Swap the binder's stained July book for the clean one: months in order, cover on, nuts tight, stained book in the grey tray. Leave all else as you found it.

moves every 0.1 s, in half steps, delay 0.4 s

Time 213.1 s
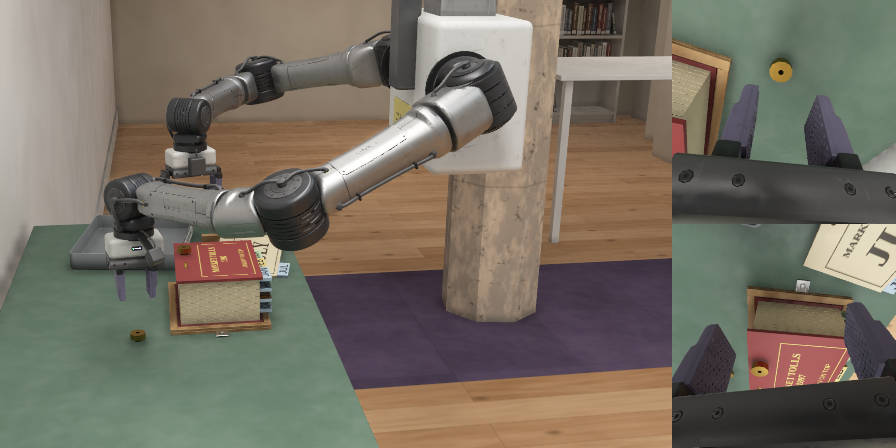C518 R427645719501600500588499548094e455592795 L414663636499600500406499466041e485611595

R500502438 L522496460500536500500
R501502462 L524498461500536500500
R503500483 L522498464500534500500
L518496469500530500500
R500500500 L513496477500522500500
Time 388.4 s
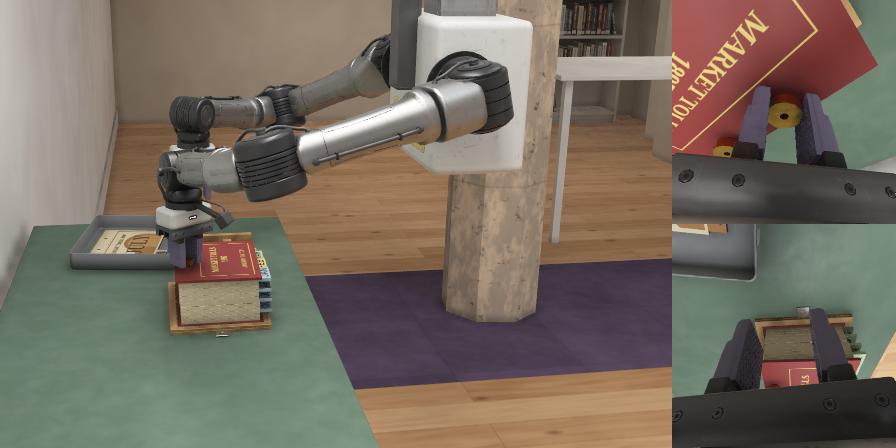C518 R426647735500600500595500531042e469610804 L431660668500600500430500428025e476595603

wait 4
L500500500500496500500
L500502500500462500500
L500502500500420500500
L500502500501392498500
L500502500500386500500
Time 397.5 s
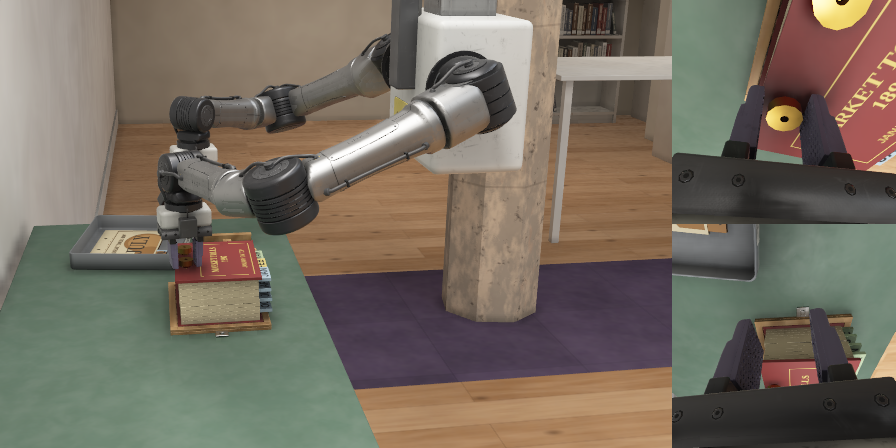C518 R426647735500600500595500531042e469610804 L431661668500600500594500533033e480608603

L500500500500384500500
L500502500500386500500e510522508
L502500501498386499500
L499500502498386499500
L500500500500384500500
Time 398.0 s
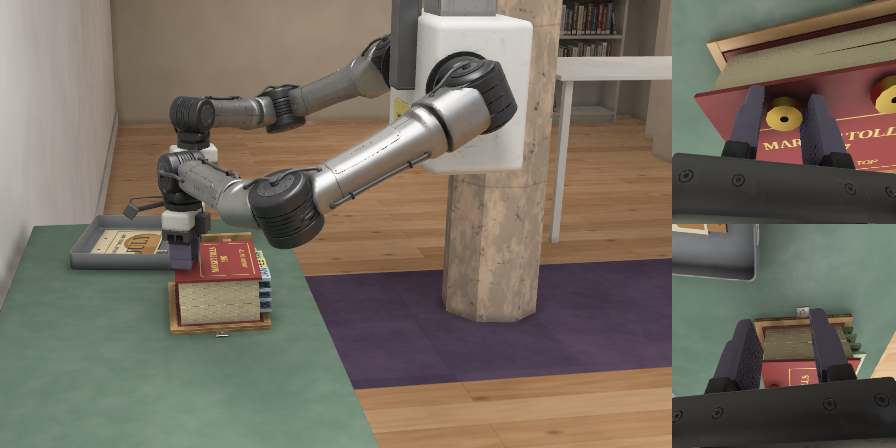C518 R426647735500600500595500531042e469610804 L431661668501600500521500598033e483614605

L500500500500384500500
L500500500500386500500e513526514
L500502500498388499500
L500500500498398499467
L500500500500432500500
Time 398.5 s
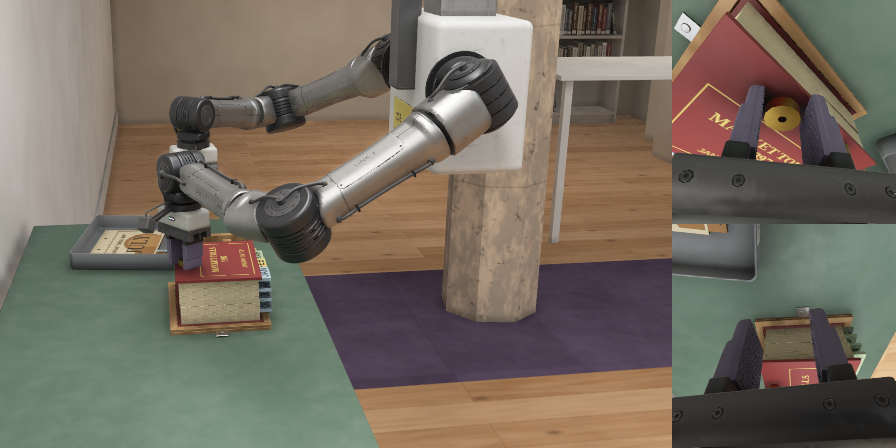C518 R426647735500600500595500531042e469610804 L431661668501600500420500560033e486621608

L500500500499470502500
hold
hold
L498500499500500500500
hold
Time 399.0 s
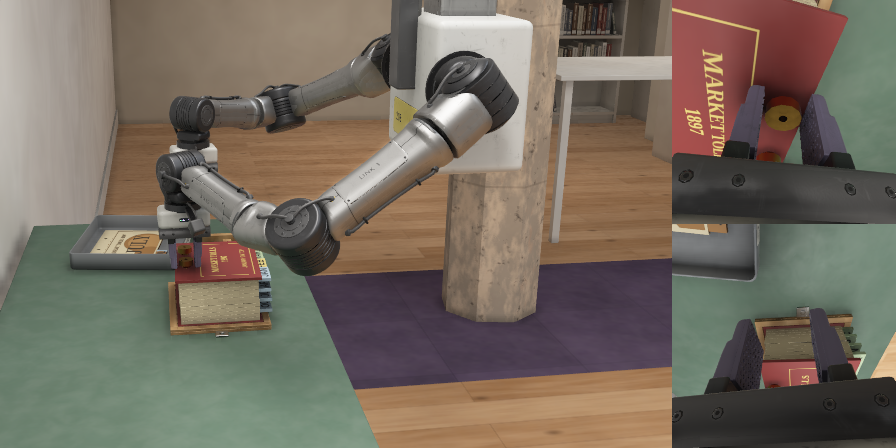C518 R426647735500600500595500531042e469610804 L431661668501600500403501475033e489628612

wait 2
L498500499500546500500
L500500500500592500500e486472481
L498500499500614500500
L500500500500616500500
L500500500500616500500
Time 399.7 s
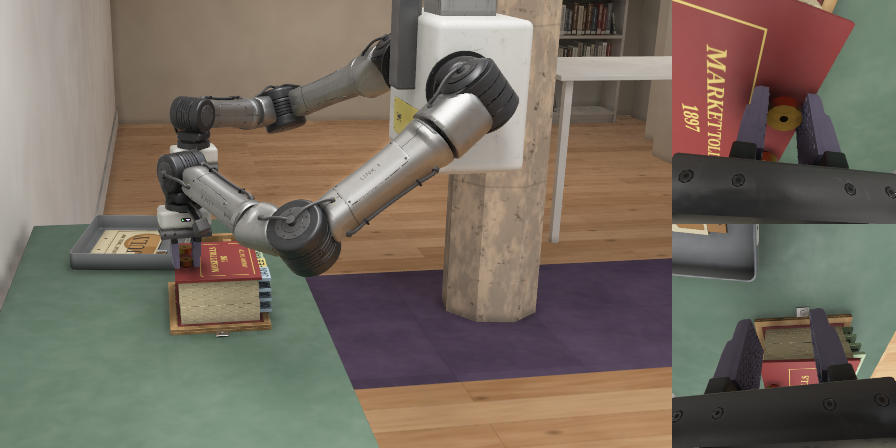C518 R426647735500600500595500531042e469610804 L431661668500600500403500474027e489628612

L500500500500616500500e485466482
L500500500502614501500
L500500500502614501500
L500500500500614500500
L500500500500614500500
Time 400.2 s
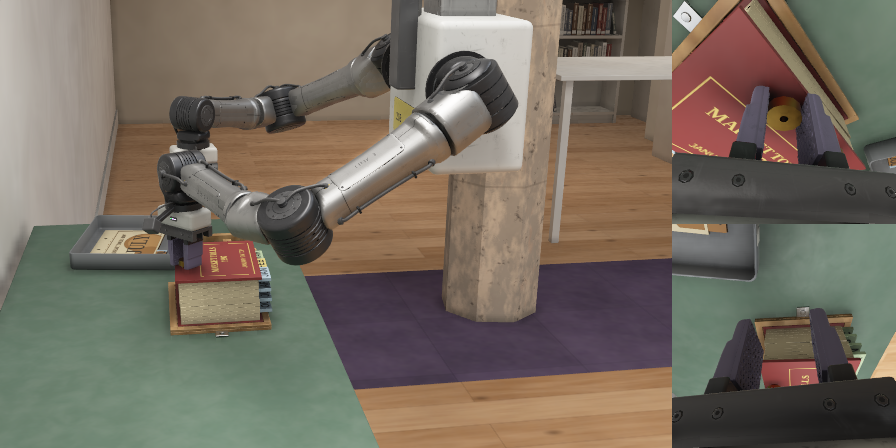C518 R426647735500600500595500531042e469610804 L431661668500600500427501568027e486621608

L500500500500616500500
L500500500501616498500e489470491
L500500500501614498500
L500500500501614498500
L500500500503614499500
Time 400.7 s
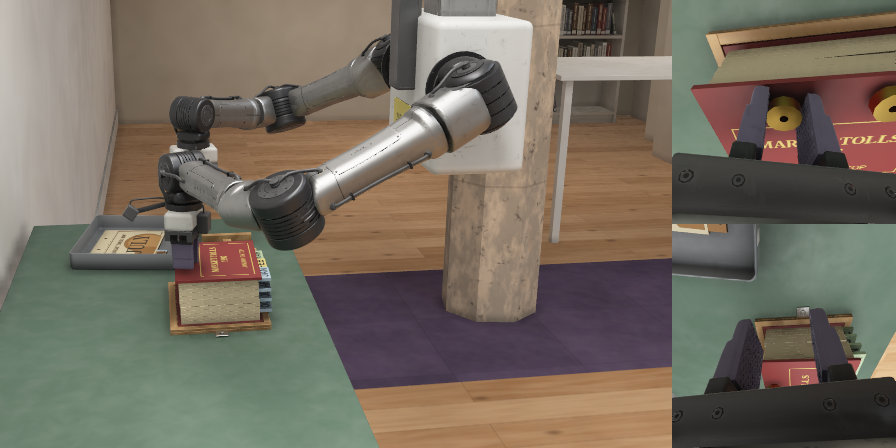C518 R426647735500600500595500531042e469610804 L431661668500600500520500598027e483614605

L500500500503614499500
L500502500500616500500e492476498
L500502500500616500500
L500502500500614500500
L500502500500614500500
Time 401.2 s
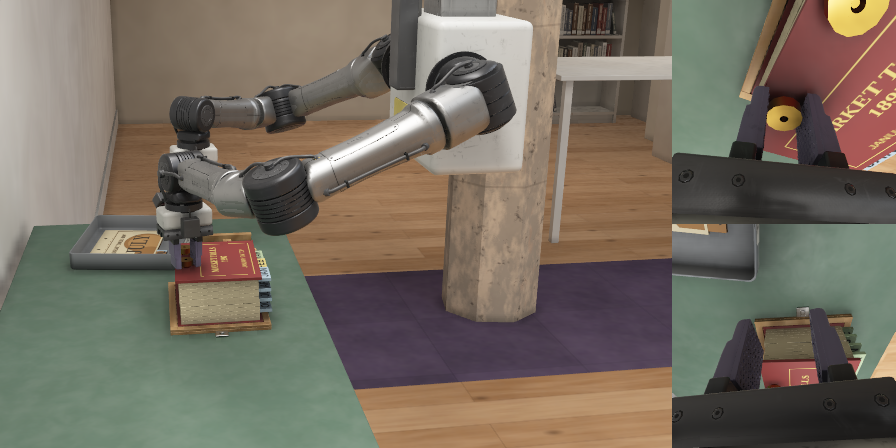C518 R426647735500600500595500531042e469610804 L431661668500600500594500533027e480607603

R500500500 L500502500500616500500
L500502500500616500500e493482501
L500502500500616500500
L500502500500614500500
L500502500500614500500
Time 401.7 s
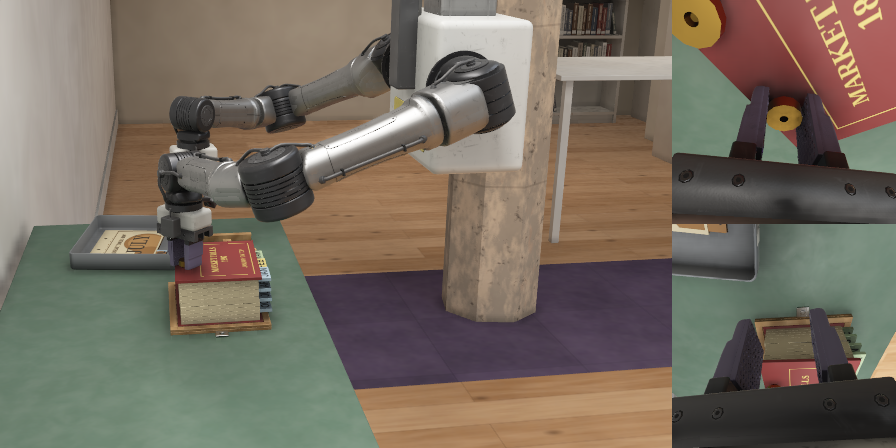C518 R426647735500600500595500531042e469610804 L431661668500600500577500437027e478602602

L500502500501614498500e495482502
L500502500501616498500
L500502500502608501510
L500502500502570501506
hold
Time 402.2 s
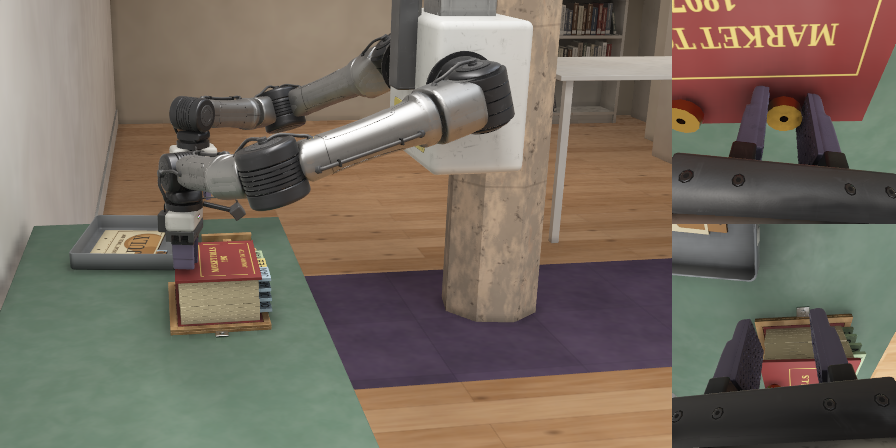C518 R426647735500600500595500531042e469610804 L431661668500600500496500400027e477598602

hold
L499500502500492500500
L500498500500454500500
L500498500500412500500e500504500
L500500500500390500500
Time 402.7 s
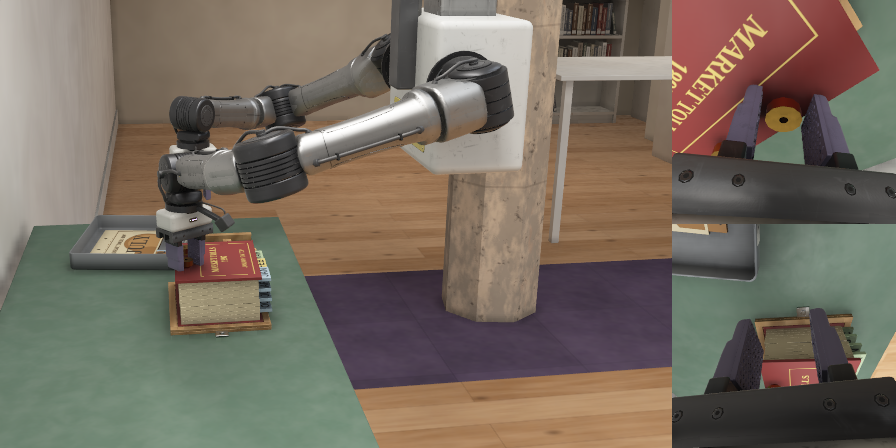C518 R426647735500600500595500531042e469610804 L431661668500600500431500428037e476595603

L500500500500386500500
L500500500500386500500
L500500500500386500500
L500502500498384499500
L500500500498384499500e503512502
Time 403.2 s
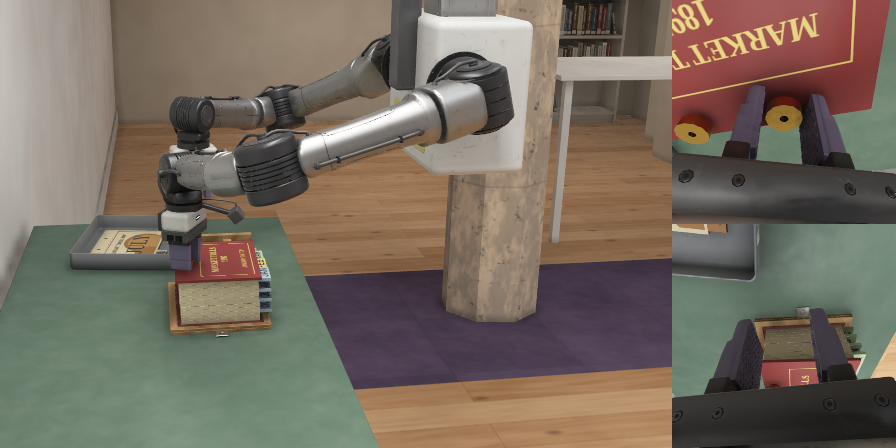C518 R426647735500600500595500531042e469611804 L431661668500600500485500401033e476596602

L499500502500386500500
L500500500500386500500
L501502498500386500500
L500500500500386500500
L500500500500384500500e505516503
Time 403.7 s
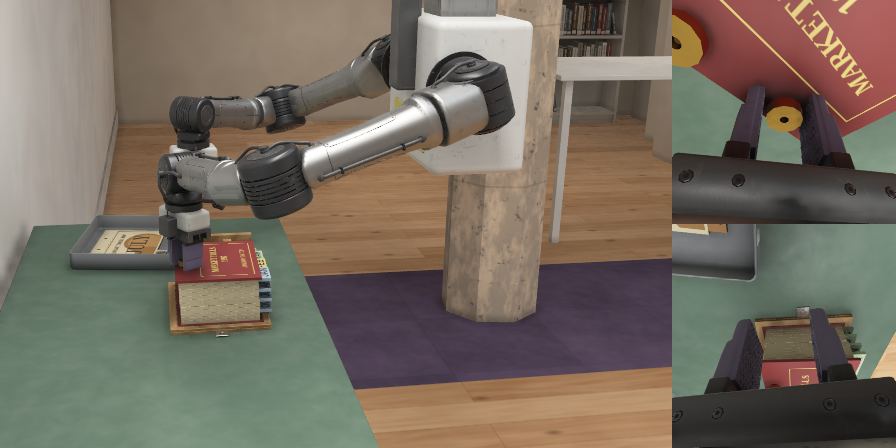C518 R426647735500600500595500531042e469611804 L431661668501600500570499429033e478601603

L500500500500386500500
L500500500498386499500
L500500500498384499500
L500500500500384500500
L500500500500386500500e507520504
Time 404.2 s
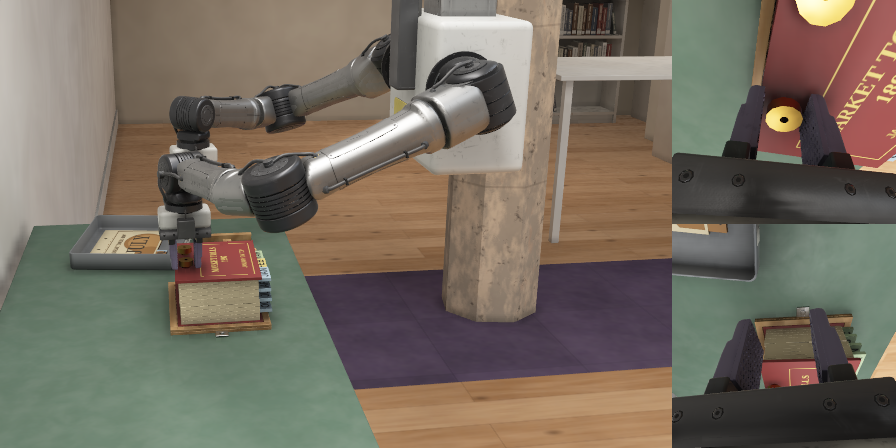C518 R426647735500600500595500531042e469610804 L431661668500600500594500533033e480606603

L500500500500386500500
L499500502500386500500
L500502500500386500500
L500500500498386499500
L500500500498386499500e510522510
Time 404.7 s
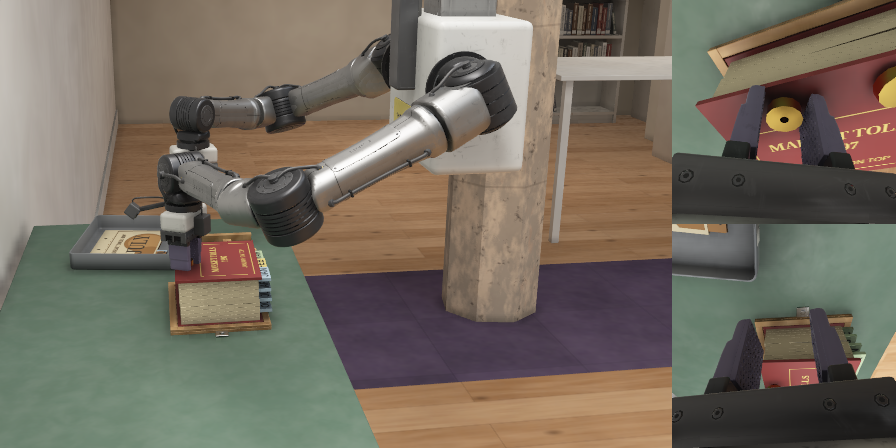C518 R426647735500600500595500531042e469610804 L431661668501600500520500598033e482612604

L500500500500384500500
L500500500499384502500
L502502501500386500500
L500500500500388500500e512526516
L500500500500396500467
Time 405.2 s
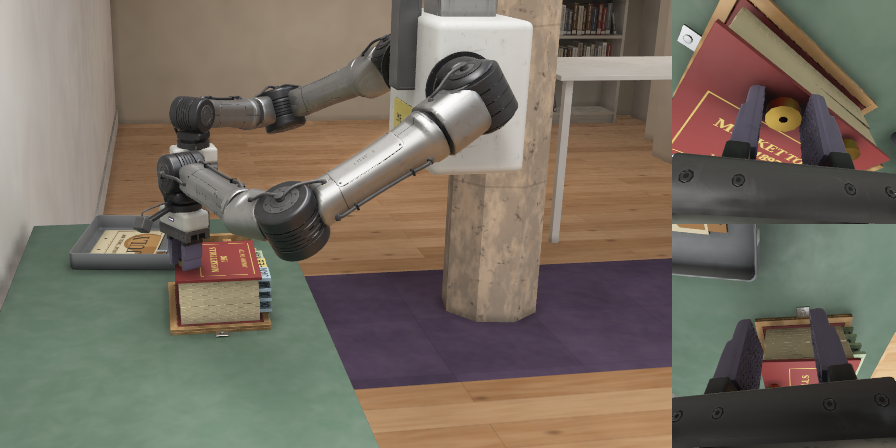C518 R426647735500600500595500531042e469610804 L431661668501600500427501568033e485619607

L500500500498432499500
L500500500500470500500
L500500500
hold
hold
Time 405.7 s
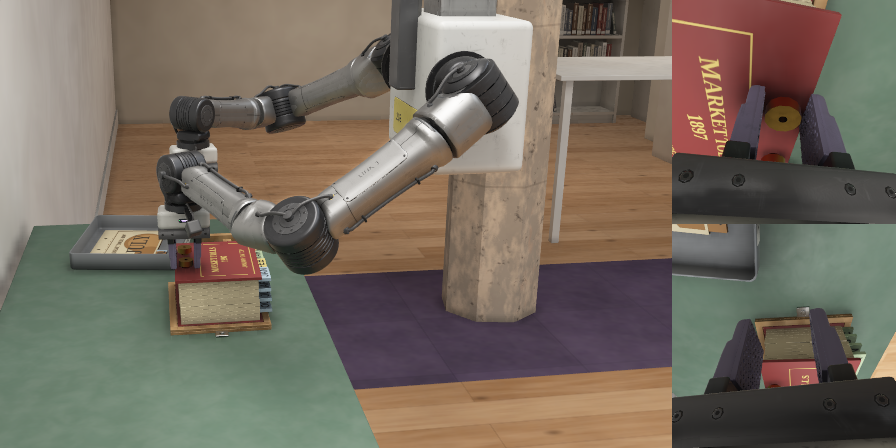C518 R426647735500600500595500531042e469610804 L431661668500600500402500478033e488626610

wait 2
L498500499500546500500
L500500500500592500500
L500500500500614500500e484466480
L500500500500614500500
L500500500500614500500
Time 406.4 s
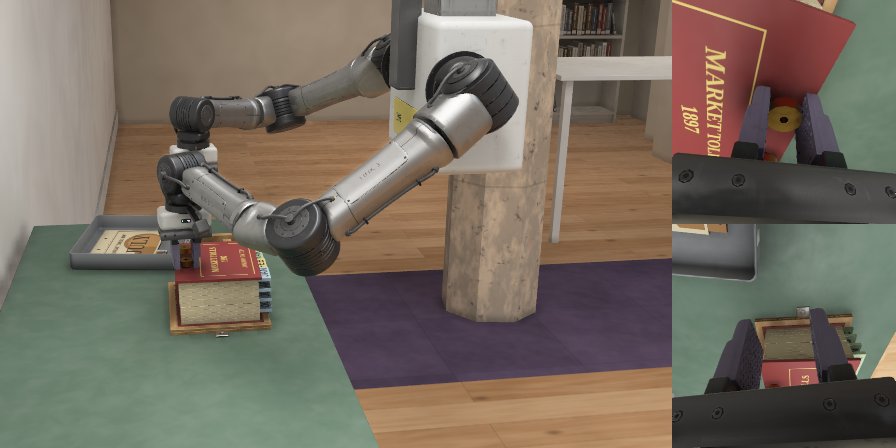C518 R426647735500600500595500531042e469610804 L431661668500600500404501472025e489627611

L500500500500614500500
L500500500502616501500
L500500500502616501500e487468486
L500500500500614500500
L500500500500614500500
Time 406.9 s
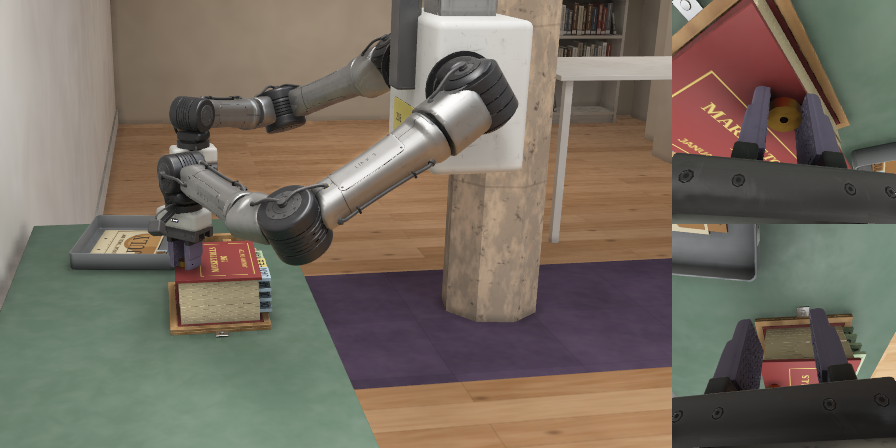C518 R426647735500600500595500531042e469610804 L431661668501600500420501560025e485620607

L500500500502614501500
L500500500502616501500
L500500500500616500500
L500500500500614500500e490472494
L500500500500614500500
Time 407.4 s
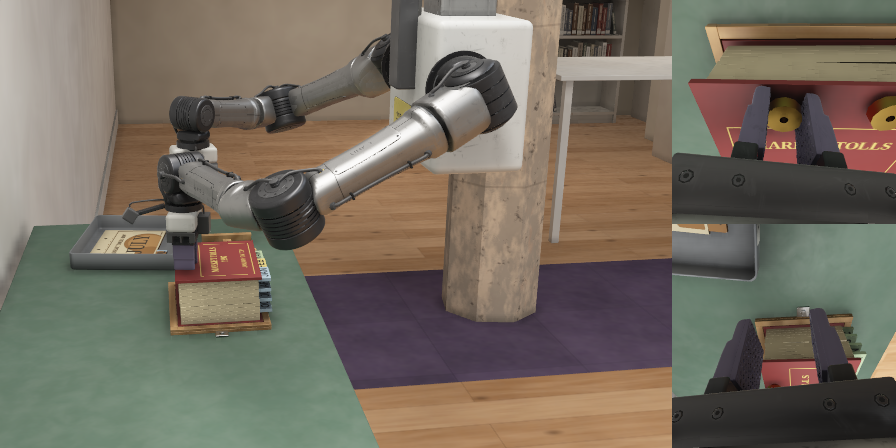C518 R426647735500600500595500531042e469610804 L431661668501600500510500599025e482613604

L500500500500614500500
L500500500501616498500
L500500500501616498500
L500500500501614498500e492478498
L500500500501614498500
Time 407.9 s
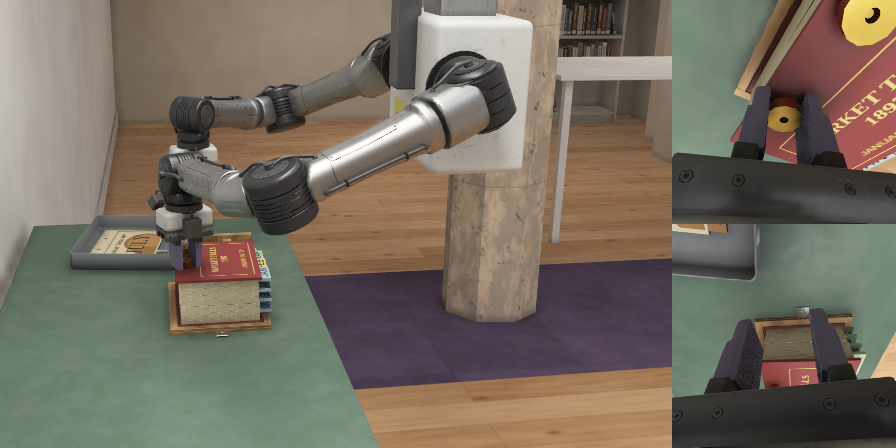C518 R426647735500600500595500531042e469610804 L431661668500600500590500543025e480607603

L500500500501616498500
L500500500500614500500
L500500500500614500500
L500500500500614500500e492478502
L500500500501616498500
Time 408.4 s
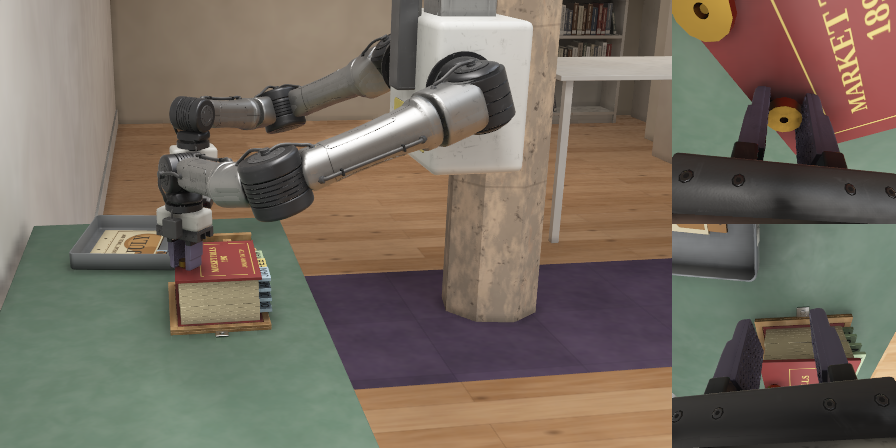C518 R426647735500600500595500531042e469611804 L431661668500600500583500445025e478602603

L500500500501616498500
L500500500502614501500
L500500500502606501510
L500500500500570500508
hold
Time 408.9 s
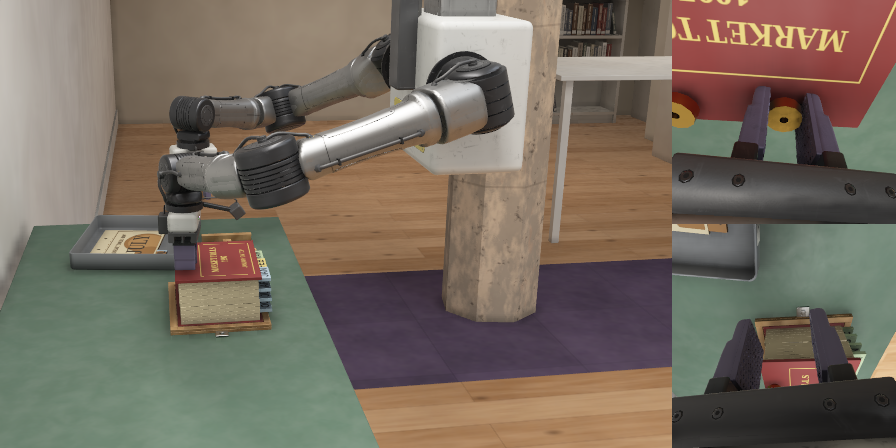C518 R426647735500600500595500531042e469610804 L431662668500600500495500400025e477597603

hold
hold
hold
L500500500500494500500
L500500500500456500500e500500500
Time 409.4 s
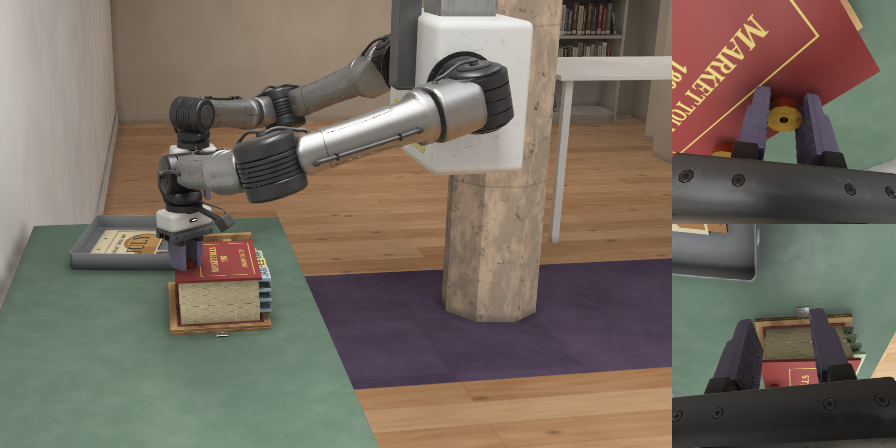C518 R426647735500600500595500531042e469610804 L431662668500600500431500428025e476595603

L500500500500412500500
L500500500500390500500
L500500500500386500500
L500500500500386500500e502510501
L498500499500384500500
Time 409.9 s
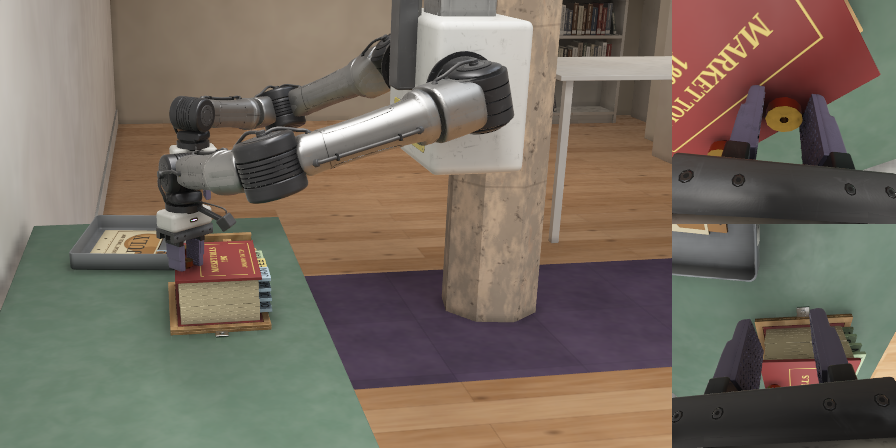C518 R426647735500600500595500531042e469610804 L431662668500600500440500420033e476595603

L500500500500384500500
L500500500500386500500
L500500500498386499500
L500500500498384499500
L500500500500384500500e503514502
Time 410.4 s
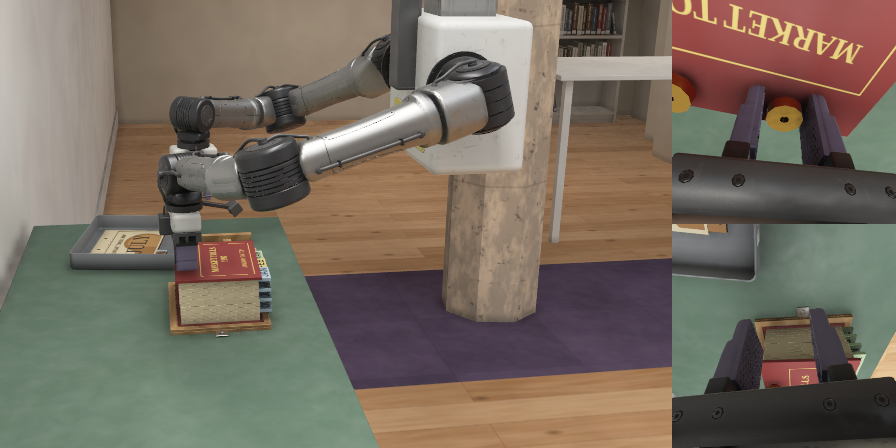C518 R426647735500600500595500531042e469610804 L431661668500600500536500407033e477599602

L500500500500386500500
L500500500500386500500
L500500500498386499500
L502500501498386499500
L500500500500384500500
